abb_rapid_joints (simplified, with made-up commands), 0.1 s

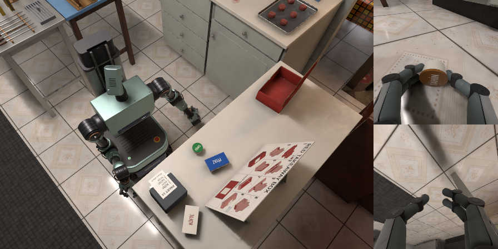R joints -7 -7 135 -14 -111 -69, 397 -253 332, 29 -12 -95, 49 87 4, 25, tips 0 -22 146, 12 21 147, -12 21 147. L joints -15 26 43 -2 -80 -122, -25 573 22, -76 38 -53, 45 89 -2, 43, tips 0 25 145, 12 -29 147, -12 -40 146. Torso joints 152. Base. Camera 952 -272 2024, -38 31 -87, 62 78 1
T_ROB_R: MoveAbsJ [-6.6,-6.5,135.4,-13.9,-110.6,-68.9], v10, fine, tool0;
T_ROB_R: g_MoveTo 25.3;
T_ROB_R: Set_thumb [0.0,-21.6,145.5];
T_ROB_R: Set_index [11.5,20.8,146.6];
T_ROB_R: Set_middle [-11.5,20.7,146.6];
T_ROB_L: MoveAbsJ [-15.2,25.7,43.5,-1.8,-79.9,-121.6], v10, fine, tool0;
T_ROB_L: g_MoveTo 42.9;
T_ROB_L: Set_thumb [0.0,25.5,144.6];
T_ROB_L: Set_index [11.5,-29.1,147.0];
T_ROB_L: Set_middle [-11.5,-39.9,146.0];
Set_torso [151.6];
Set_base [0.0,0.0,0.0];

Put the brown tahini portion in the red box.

T_ROB_R: MoveAbsJ [-6.5,-6.6,135.4,-14.0,-110.7,-69.0], v10, fine, tool0;
T_ROB_R: g_MoveTo 25.1;
T_ROB_R: Set_thumb [0.0,-21.9,145.6];
T_ROB_R: Set_index [11.5,20.5,147.0];
T_ROB_R: Set_middle [-11.5,20.5,147.0];
T_ROB_L: MoveAbsJ [-15.5,25.6,44.0,-2.2,-79.7,-120.7], v20, fine, tool0;
T_ROB_L: g_MoveTo 27.9;
T_ROB_L: Set_thumb [0.0,21.5,143.6];
T_ROB_L: Set_index [11.5,-21.1,145.0];
T_ROB_L: Set_middle [-11.5,-34.9,146.0];
Set_base [-0.1,0.0,0.0];
